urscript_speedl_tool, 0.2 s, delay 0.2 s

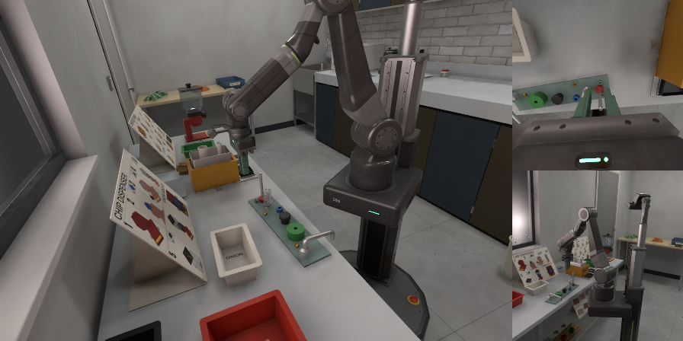R -79 405 814, 0 100 1, -35 0 94, 23. Base. Camera 564, -4 45 89, 100 9 0

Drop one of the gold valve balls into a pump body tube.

speedl(in_tool([-0.051, -0.138, 0.149, 0.00, 0.00, 0.00]), a=5)
rq_move(202)
set_base([0.000, 0.000, 0.00])
